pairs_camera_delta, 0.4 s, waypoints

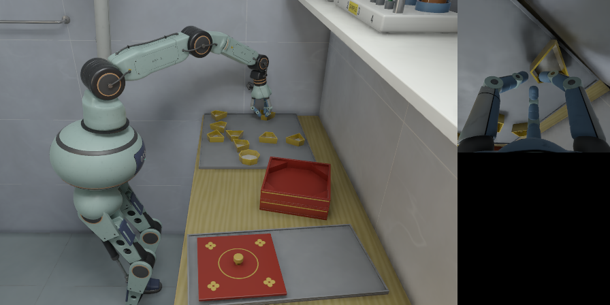R 167 -188 1788, 15 84 52, 98 -19 3, 22, tips 0 -19 147, 16 10 146, -16 9 146. Base. Camera 773, 1 -87 -50

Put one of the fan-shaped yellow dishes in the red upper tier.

position x=+0 y=+12 z=+7 rotation rx=+0.1 ry=+0.0 rz=-0.1 grip=+1 thumb thumb_x=+0 thumb_y=+0 thumb_z=+0 index index_x=+0 index_y=+0 index_z=+0 middle middle_x=+0 middle_y=+0 middle_z=+0 | base forward=-1 left=+0 turn_left=+0.0
